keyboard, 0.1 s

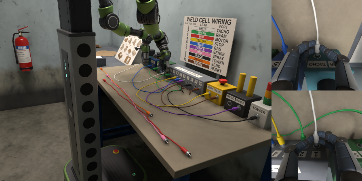R 202 388 1340, 2 100 -5, -45 6 89, 8, tips 0 -14 144, 12 11 145, -12 10 145. L 76 389 1616, 0 100 0, -33 0 94, 7, tips 0 14 144, 12 -10 146, -12 -10 146. Base. Camera 436, 1 37 93, 100 -2 0

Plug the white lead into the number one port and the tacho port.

R> d1 r1 w1 x8 L> d2 x7
